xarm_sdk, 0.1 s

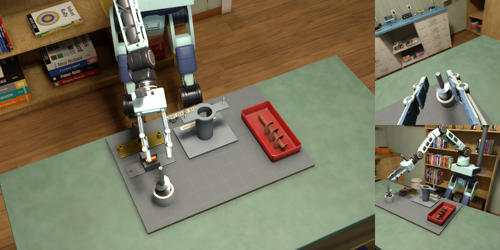R 836 -79 196, 86 2 -51, 2 -100 -1, 45. Base. Camera 1741 -119 1388, -64 9 -77, 18 98 -3
arm.set_servo_cartesian([835.6, -78.6, 195.6, -179.3, -59.4, 0.4])
arm.set_gripper_position(275)
base.move(0.0, 0.0, 0.0)

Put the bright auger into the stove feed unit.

arm.set_servo_cartesian([848.7, -79.1, 182.1, -179.3, -59.4, 0.5])
base.move(-0.1, 0.1, 0.0)
